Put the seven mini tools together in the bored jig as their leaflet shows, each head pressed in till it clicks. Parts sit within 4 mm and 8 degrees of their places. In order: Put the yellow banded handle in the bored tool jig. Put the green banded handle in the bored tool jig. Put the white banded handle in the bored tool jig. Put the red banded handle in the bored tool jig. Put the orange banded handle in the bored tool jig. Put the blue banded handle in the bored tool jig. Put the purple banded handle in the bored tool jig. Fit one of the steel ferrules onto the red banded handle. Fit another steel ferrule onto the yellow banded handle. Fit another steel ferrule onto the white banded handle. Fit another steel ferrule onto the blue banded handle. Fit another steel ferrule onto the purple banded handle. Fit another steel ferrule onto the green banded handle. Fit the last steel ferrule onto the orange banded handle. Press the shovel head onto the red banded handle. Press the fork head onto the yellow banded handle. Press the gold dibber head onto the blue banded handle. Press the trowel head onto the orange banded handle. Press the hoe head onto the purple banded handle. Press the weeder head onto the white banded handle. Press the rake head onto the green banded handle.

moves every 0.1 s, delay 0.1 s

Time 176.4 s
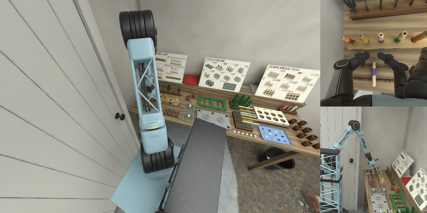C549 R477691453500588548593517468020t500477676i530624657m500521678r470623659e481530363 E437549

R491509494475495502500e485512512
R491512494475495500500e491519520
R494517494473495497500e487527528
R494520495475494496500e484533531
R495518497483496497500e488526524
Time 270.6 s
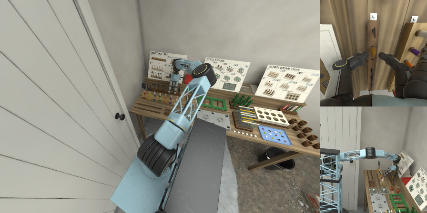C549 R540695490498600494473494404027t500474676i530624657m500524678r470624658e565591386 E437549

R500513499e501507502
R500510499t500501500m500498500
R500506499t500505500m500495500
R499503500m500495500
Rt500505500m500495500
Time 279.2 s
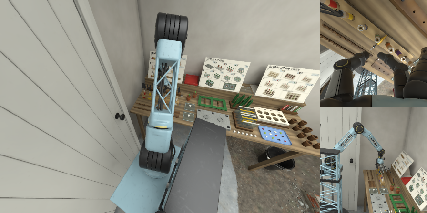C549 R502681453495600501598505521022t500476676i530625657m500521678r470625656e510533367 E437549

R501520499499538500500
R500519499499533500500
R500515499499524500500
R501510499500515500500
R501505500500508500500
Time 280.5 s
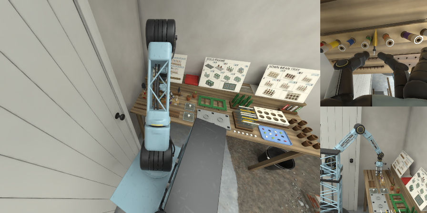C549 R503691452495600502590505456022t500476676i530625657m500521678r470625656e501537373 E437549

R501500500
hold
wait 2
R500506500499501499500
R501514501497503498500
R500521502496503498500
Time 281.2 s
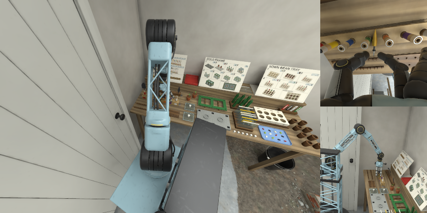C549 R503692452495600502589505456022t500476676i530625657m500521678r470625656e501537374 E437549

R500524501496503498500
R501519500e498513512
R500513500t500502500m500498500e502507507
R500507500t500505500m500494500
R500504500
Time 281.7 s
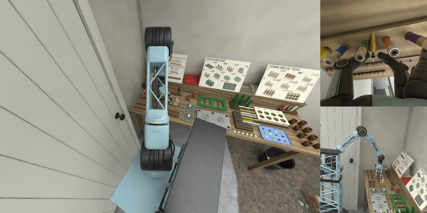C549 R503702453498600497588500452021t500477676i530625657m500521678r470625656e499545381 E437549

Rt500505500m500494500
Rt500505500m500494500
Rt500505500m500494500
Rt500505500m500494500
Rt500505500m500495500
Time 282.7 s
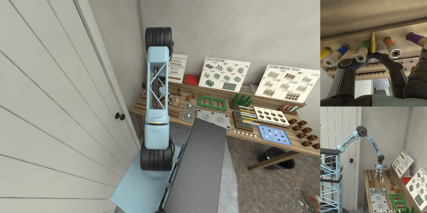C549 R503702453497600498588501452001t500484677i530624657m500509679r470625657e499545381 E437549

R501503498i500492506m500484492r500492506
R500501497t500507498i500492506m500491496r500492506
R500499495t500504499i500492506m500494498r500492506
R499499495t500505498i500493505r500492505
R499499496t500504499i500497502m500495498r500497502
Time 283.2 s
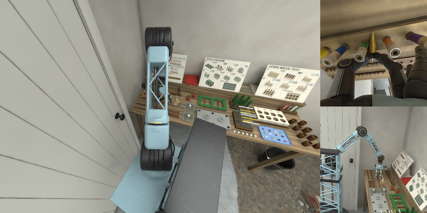C549 R503702452498600497588501452000t500484676i530613666m500507678r470613666e499544381 E437549

R499500498t500501499i500502499m500498499r500502498
Rt500499500i500504497m500500499r500505497
hold
Rt500499500m500500499
Rt500499500m500501500
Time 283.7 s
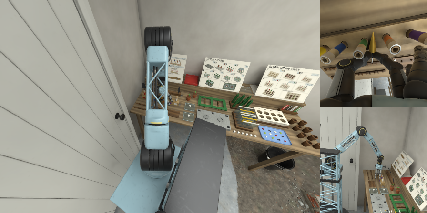C549 R503702451498600497588500452002t500483676i530613666m500508678r470613666e499544380 E437549

Rt500497500m500503500
Rt500493500i500504497m500508500r500504497
Rt500494500i500507495m500509500r500507494
Rt500497500i500508494r500508493
Rt500501500i500507495r500507494
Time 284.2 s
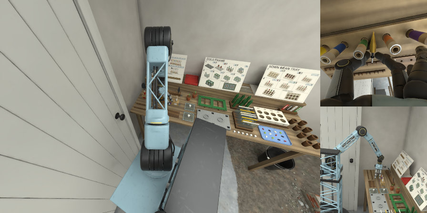C549 R503702451498600497588500452014t500477676i530617663m500514678r470617663e499544380 E437549

Rt500502500
Rt500503500i500503498r500503498
hold
hold
R499501500i500501499
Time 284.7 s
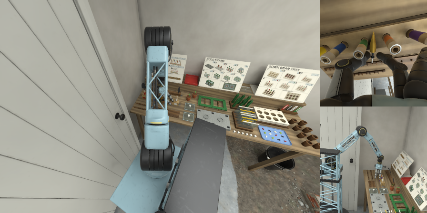C549 R503702451498600497588500452016t500479676i530624658m500518678r470625657e499544380 E437549

R498503500t500502500m500499500
R498503500t500505500m500495500
Rt500505500
Rt500505500m500495500
Rt500505500m500495500
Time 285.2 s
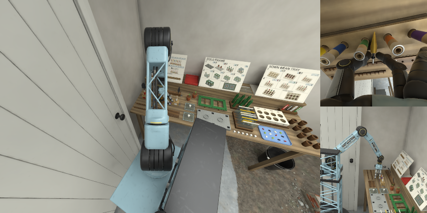C549 R502703451498600497588500452008t500483676i530623659m500515678r470625657e498545381 E437549

Rt500505500m500495500
R500500500t500502499m500497499
Rt500504497i500499500m500493496r500498502
Rt500505497i500495504m500491495r500493506
Rt500504498i500493506m500493497r500491508
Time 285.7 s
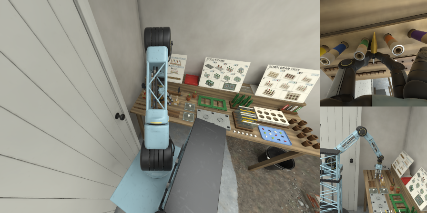C549 R502703451498600497588500452003t500486676i530622659m500512678r470624657e498545381 E437549

Rt500505499i500495504r500491507
Ri500497502r500493505
Ri500497502r500496503
hold
Ri500496502m500493497r500502498
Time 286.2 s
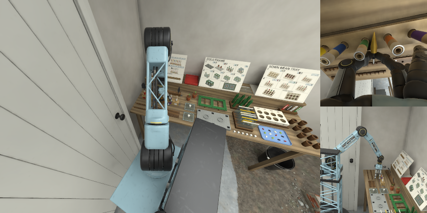C549 R502703451498600497588500452002t500486676i530612667m500512678r470609670e498545381 E437549

hold
Ri500496503
Ri500494503
Ri500495503
R500499500i500499500
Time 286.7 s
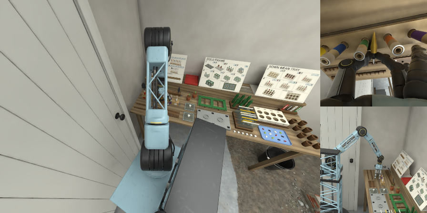C549 R502703451498600497588500452002t500487676i530607671m500512678r470605672e498545381 E437549

R500494500i500498501r500506496
R500487500
R500482500
R500479500i500497501
R500478500
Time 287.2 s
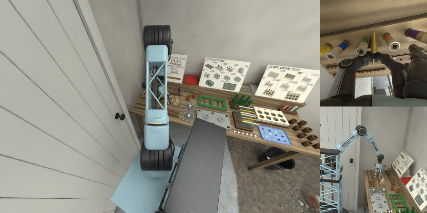C549 R502699451498600497588500452002t500487676i530602673m500512678r470608670e498542379 E437549

R500479499501500500500
R499480498506499499500
R497481497512498499500
R495483495518497498500
R495485495523496497500t500505498m500492497
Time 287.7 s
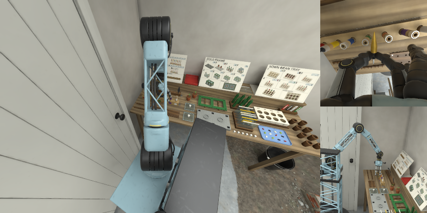C549 R502688451499600506588504453002t500487676i530600674m500512678r470608670e497533369 E437549

R493487496525496497500t500506497i500498501m500490496r500501499
R492488498526496496500t500507497i500497502m500489496
R491490499525495495500t500508497i500496502m500487495r500501499
R490493500524495495500t500509496m500486494
R491495500524495495500t500510496m500484493r500503498e480501500
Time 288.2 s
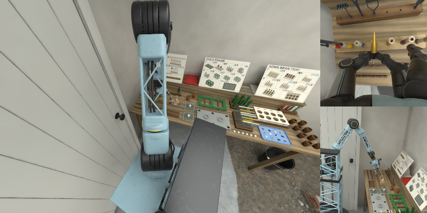C549 R498681451503588548592516465001t500487676i530597675m500511678r470605672e494523355 E437549

R491495501523496494500e477507507
R489496502523496494500i500499501e477512515
R491497504523496493500e478518523
R490498505523496492500
R490499506523497492500
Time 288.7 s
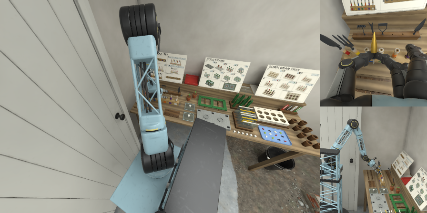C549 R493677453505560580597517481001t500487676i530595676m500511678r470604673e483527360 E437549

R490500506523497492500
R491500509524497492500
R492501510524498492500
R492502512524499492500e484554544
R494503513523500493500
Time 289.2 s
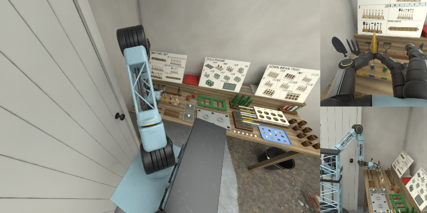C549 R488675457506522597599508492001t500487676i530595677m500511678r470604673e471546378 E437549

R498503512517500495500
R499502511510500498500
R501501507t500508496m500487494
R501501504502500500500t500507497i500499500m500489495
R500500502502500500500t500504498m500493497
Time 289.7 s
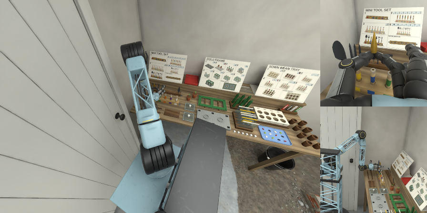C549 R487675463506498600600502494001t500487676i530595677m500511678r470604673e467563390 E437549

R500500501i500502499r500504497
Ri500504498r500505496
Ri500505498r500506496
hold
hold
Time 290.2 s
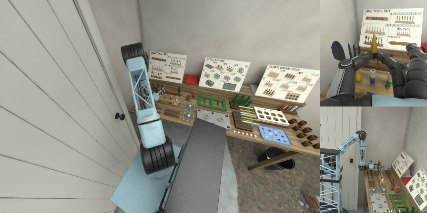C549 R487675464506496600600502494002t500487676i530597675m500512678r470604673e467564391 E437549

R499501501499505500500
R498502501498510500500
R497502501498512501500i500500499
R497503501498512501500t500506497i500499500m500491496r500502499
R498509501498509501500t500507497i500498501m500489495r500501499
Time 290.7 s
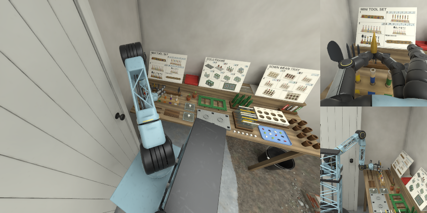C549 R487676464518498598598503483002t500487676i530599675m500511678r470608671e465563390 E437549

R499515500499506500500t500508497i500497501m500488495
R500512500t500507498i500497502m500489496r500499500
R500504500500501500500t500504499i500498501m500494498r500497502
R500501499t500505498i500501500m500493497r500496502
Ri500500499m500491496r500495502
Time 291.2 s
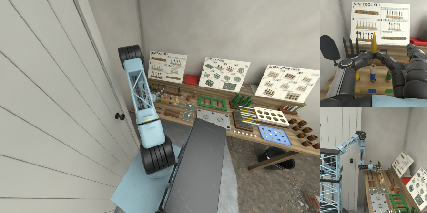C549 R486681464527499596596502473001t500487676i530596676m500511678r470607671e463566391 E437549

Rt500507497m500489495
Rt500508497i500499500m500487495r500495503
Rt500509496m500485494r500492504
R499503501500501501500t500510495m500485493
R498505501500502501500i500499501r500495503
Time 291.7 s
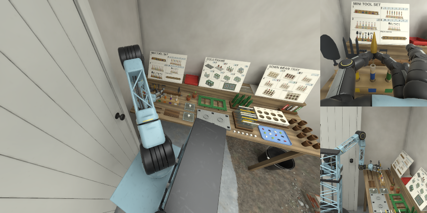C549 R486681464527500596596502473001t500487676i530595675m500511678r470603673e462566391 E437549

R498507502500503502500t500510496r500494503
R498508501501503503500
R498510500r500496502
R498512500
R498514500
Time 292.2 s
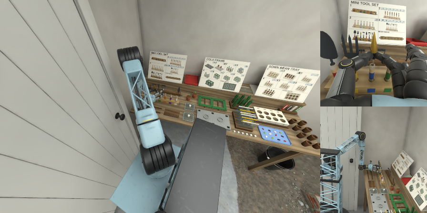C549 R486682465532498595595498468000t500487675i530595676m500511678r470600674e460568392 E437549

R498515500
hold
R499514501
hold
hold
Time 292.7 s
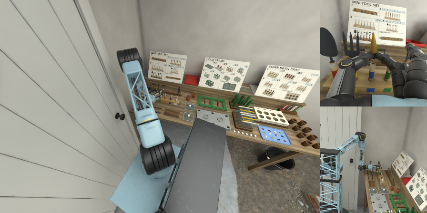C549 R486683465532497595594495468001t500487675i530594676m500511678r470600674e459570393 E437549

R499505501
R498497501
R498496501
hold
Rt500508497m500487495r500497501
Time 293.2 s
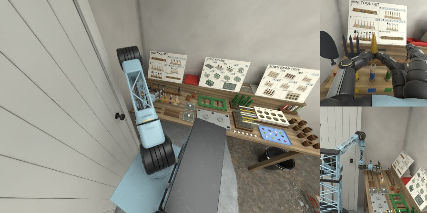C549 R485682465532499595595499468001t500487675i530594676m500511678r470599674e460567391 E437549

Rt500509496m500485494
Rm500484493r500497501
Rr500495502
hold
R499503500
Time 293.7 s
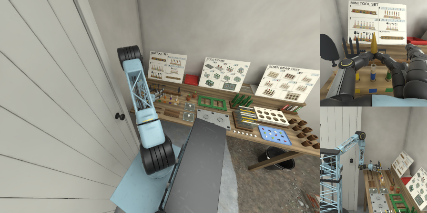C549 R485681465532499595595501468001t500487675i530594676m500511678r470597675e461567391 E437549

R500502500t500506497m500489495
R500502500t500504498m500493497
R500503500i500503499r500502499
R500504500i500504498r500504498
R500504500t500506498i500502499m500492497r500503499
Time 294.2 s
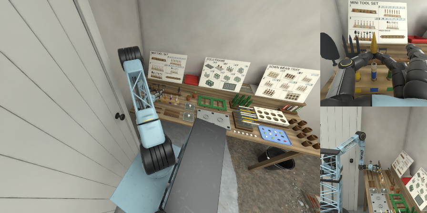C549 R485683465532499595595503468002t500487676i530596676m500511678r470595676e461568392 E437549

R500505500t500507497m500490496r500501500
R500506500t500508497i500498501m500488495r500498501
Rt500509496m500487494
R500506500t500510496i500498501m500485494r500498501
Rm500485493
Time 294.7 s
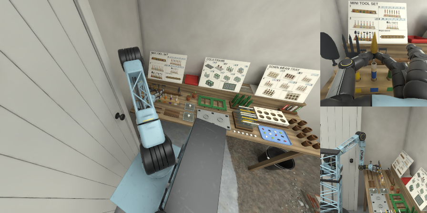C549 R485683465532498595595503468001t500487675i530596676m500511678r470596676e461569393 E437549

hold
R500505500i500499500r500499500
R501503500
R501501500
hold
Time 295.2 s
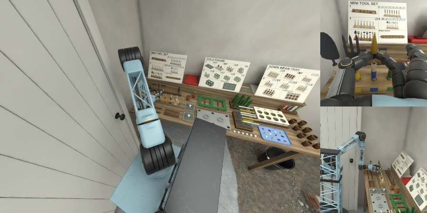C549 R486683465532499595595503468001t500487675i530595676m500511677r470594676e461569392 E437549

R501501500
hold
hold
hold
R501503499
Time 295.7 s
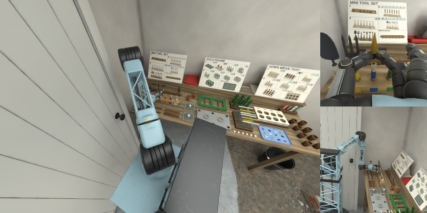C549 R486683465532499595595503468001t500487675i530595676m500511677r470594676e461568392 E437549

R501504500
R500504500
R500505500
R500506500
hold
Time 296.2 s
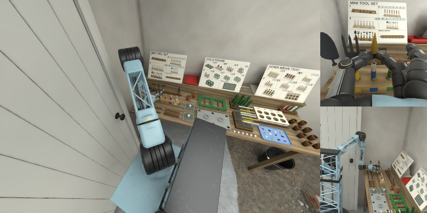C549 R486683465532499595595503468001t500487675i530595676m500511677r470594676e461569393 E437549

hold
R501502500
R501499500
R501497500
R500496500
R500497500t500508497m500487495
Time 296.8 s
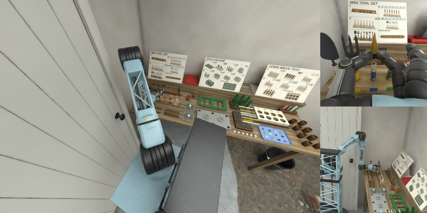C549 R486682464532499595595503468001t500487675i530595676m500511677r470594676e462568392 E437549

Rt500505498i500499501m500492497
R501501500t500504499i500501500m500494498r500502500
R500502500i500503499r500503499
Ri500504498r500503498
Rt500505498i500504498r500503498
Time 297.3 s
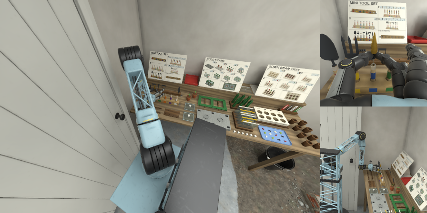C549 R486682464532499595595503468002t500486676i530596676m500512678r470597676e462567392 E437549

hold
hold
R500499500497500500500
R500498500495500501500
R500498499495500501500m500492497
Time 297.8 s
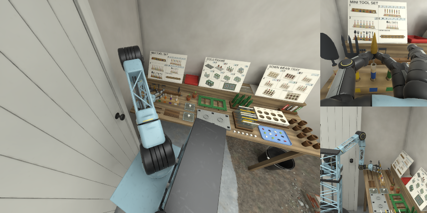C549 R486682464532501595595503468002t500487676i530599674m500512678r470599674e462566391 E437549

R500500500495500501500m500493497
hold
Rr500501500
hold
hold
hold
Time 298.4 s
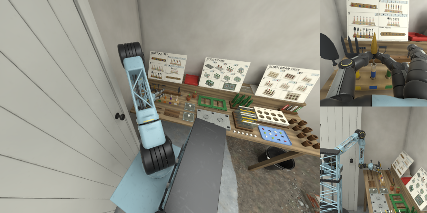C549 R486682465532507595595502468002t500487676i530599674m500512678r470600674e464562389 E437549

R501500499
R501501499
hold
R500501499
R500502499
hold
